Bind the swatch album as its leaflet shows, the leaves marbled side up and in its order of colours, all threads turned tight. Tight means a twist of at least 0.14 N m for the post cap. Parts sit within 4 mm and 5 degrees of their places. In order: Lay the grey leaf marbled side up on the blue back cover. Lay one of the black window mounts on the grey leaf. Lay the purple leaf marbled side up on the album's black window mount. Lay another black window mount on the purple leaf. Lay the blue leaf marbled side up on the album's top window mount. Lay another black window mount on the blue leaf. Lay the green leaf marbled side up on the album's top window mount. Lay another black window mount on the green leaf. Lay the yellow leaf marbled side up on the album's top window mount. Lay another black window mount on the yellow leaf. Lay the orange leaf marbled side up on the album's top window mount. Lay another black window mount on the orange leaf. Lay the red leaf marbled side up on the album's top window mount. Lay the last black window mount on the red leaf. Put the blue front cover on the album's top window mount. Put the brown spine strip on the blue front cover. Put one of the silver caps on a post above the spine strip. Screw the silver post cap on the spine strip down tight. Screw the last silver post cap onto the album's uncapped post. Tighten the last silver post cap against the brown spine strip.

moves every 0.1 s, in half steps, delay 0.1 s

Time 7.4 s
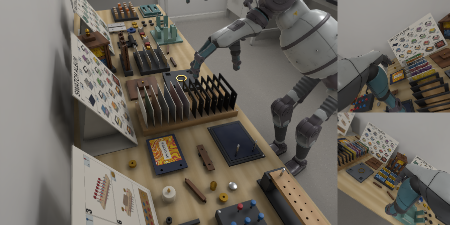C543 R533591548503600495407500464045t522511653i522599655m508554593e601592650 L539601409482598493589519541119t521524646i530361647m506360649e656617376

R468518424492506500500t500511500i500490500e439554429 L512506490495502513500t500506496i500499500
R462520411494508501500t500510500i501489500 L515506487495502515500t500499499i500500501
R458518402494508501500t500509500i501489500 L516504483495502517500t500492503i500501500m500501500
R460520401494506501500t500509500i501489500 L517508485495504517500t500485506i500506502m500503501
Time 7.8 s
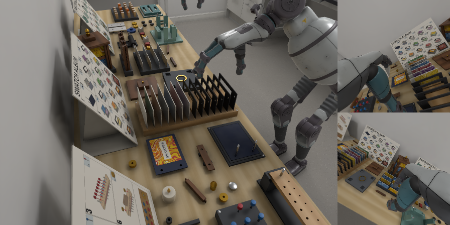C543 R526595531503599490405499468025t522524653i523586655m508554593e587604631 L541602406472595489587530539119t521526645i530361648m506361649e664621373

R460520402494506501500t500510500i501489500 L517508487493504517500t500501500i500499500m500499500
R460520404494508501500t500510500i500495500 L517508487493502517500t500504498m500499500
R460522404494508501500t500511500i501495500 L517508487495502517500t500505498m500498499
R458522402494508501500t500500499 L517506485495504517500
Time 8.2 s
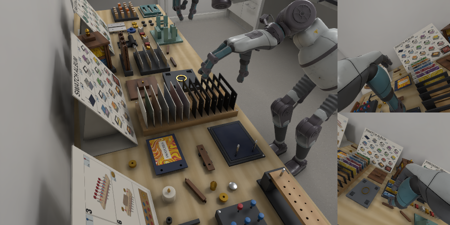C543 R517600509503599485404499473008t522536653i524575655m508554593e576612610 L544603403459590485583543535119t521522647i530361648m506361650e675626370

R458520402494508501500t500504498i501491498m500500498 L517508485492504519500
R460520404494506501500t500502500i500499500m501500500 L517508485492502519500i500501500e555516488
R460522404494506501500t500502501 L517508487495504517500
R457522406494508501500t500502501m500500501 L515506485495504517500
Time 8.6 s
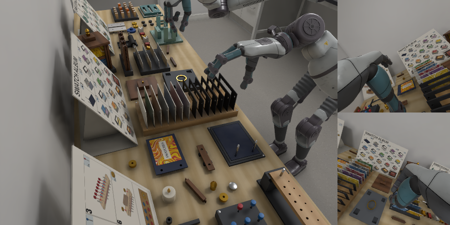C543 R508604487503598481403499478001t522541653i524570654m509554593e569615590 L547604400447583481577556530119t521522647i530361648m506361649e687630368

R458524404494508501500t500501500i500499500 L515508485493504517500
R460522404494508501500t500508498i501491498m500500497 L517510485493502517500
R460522404494508501500t500502500i500501500m500501500e488500418 L517510487494502519500
R458522404494508501500m500500501e489496420 L515508487494504519500
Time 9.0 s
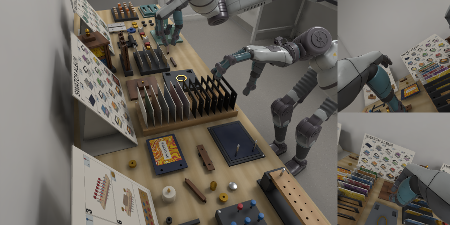C543 R500609466504597477401500483000t522545652i525567654m509554592e565616570 L551606396437574478570567525119t521522647i530362648m506361649e698634367

R458522404493508503500e497504410 L515508485493504517500
R458522404493508503500e502510405 L515508485493502517500
R457526406494508501500e504502409 L513506486495502517500
R458532410494508501500e504496419 L510508490495502513500
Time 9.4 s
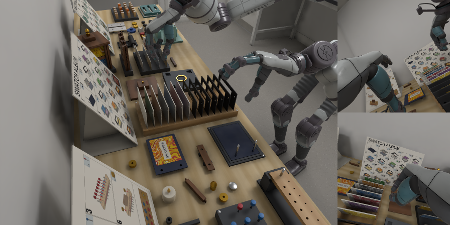C543 R491613444503596473401500488000t522544653i524573655m509554593e565616549 L554607393427564476561577520119t521522647i530362648m506361649e708638369

R468548433494506501500e509506445 L508504491496502509500
R479564459496504501500e515522474 L507506495496502507500
R489560484e513526494 L505504497
R496540499e509520506 L502502498499500504500
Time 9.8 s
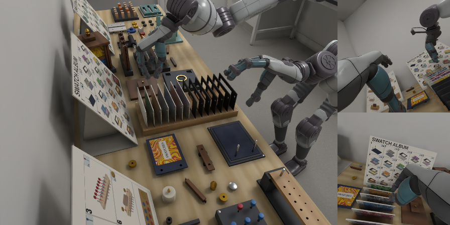C543 R485624430503595470400500492000t522544653i524573655m509554593e567618540 L555608392423558475556581517119t521522647i530362648m506361649e712640370

R499522504 L500498498499500504500
L500500498
hold
hold
